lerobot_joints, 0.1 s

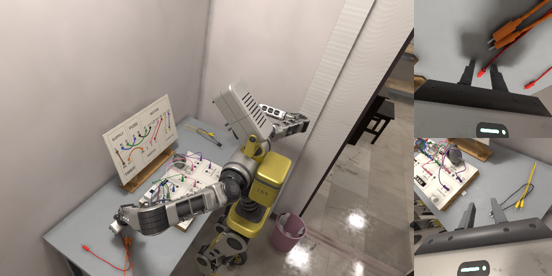R joints 101 121 -106 117 125 -60 -65, 306 -401 1018, 48 57 -66, 77 -64 0, 36. L joints -58 116 15 102 82 -25 -146, 436 410 857, 34 -4 -94, 9 100 -1, 35. Torso joints 452. Base. Camera -110 828 1960, 31 -71 -63, -86 -49 12
{"right_j1.pos": 101.4, "right_j2.pos": 120.6, "right_j3.pos": -106.2, "right_j4.pos": 117.2, "right_j5.pos": 125.1, "right_j6.pos": -60.4, "right_j7.pos": -65.5, "right_grip.pos": 32, "left_j1.pos": -58.2, "left_j2.pos": 116.3, "left_j3.pos": 15.4, "left_j4.pos": 101.8, "left_j5.pos": 81.6, "left_j6.pos": -25.3, "left_j7.pos": -146.3, "left_grip.pos": 32, "t1.pos": 451.6, "forward.pos": 0.0, "left.pos": 0.0, "turn_left.pos": 0.0}

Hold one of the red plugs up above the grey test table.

{"right_j1.pos": 101.4, "right_j2.pos": 120.7, "right_j3.pos": -106.1, "right_j4.pos": 117.2, "right_j5.pos": 125.1, "right_j6.pos": -60.5, "right_j7.pos": -65.5, "right_grip.pos": 32, "left_j1.pos": -57.2, "left_j2.pos": 113.3, "left_j3.pos": 15.1, "left_j4.pos": 103.8, "left_j5.pos": 71.7, "left_j6.pos": -23.5, "left_j7.pos": -139.4, "left_grip.pos": 38, "t1.pos": 451.5, "forward.pos": -0.2, "left.pos": 0.0, "turn_left.pos": 0.0}
